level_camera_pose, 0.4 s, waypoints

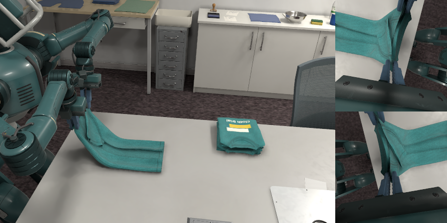R -301 654 986, 4 96 26, 100 -1 -8, 7. L -289 653 1128, 1 97 -26, -100 3 9, 8. Base. Camera 1559, 2 51 86, 100 -3 0
R425663497504596526600499492007 L428663532501597474400503509008 B500500500

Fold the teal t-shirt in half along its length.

R425655497502597526600500492008 L427655532499597474400501509008
